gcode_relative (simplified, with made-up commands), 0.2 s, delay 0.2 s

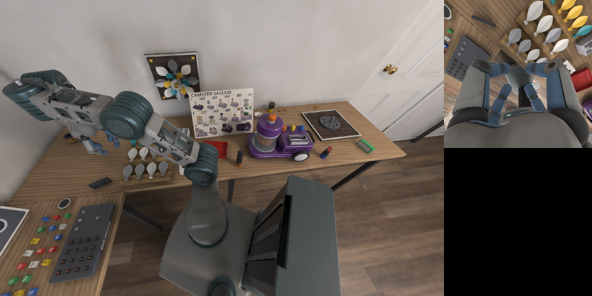R 549 -98 311, 0 0 -100, -89 -45 0, 47, tips 0 -33 157, 33 0 158, 0 34 157, -33 0 157. Base. Head -69 52. Camera -34 93 786, 22 -57 -79, -93 -36 0

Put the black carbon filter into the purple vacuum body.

G91 G1 X26.2 Y16.1 Z-27.4 A0.1 B-0.2 C12.9 S37.6
M100 (thumb) 0.0 0.7 0.0
M100 (middle) 0.0 0.1 0.0
M100 (ring) -0.1 0.0 0.0
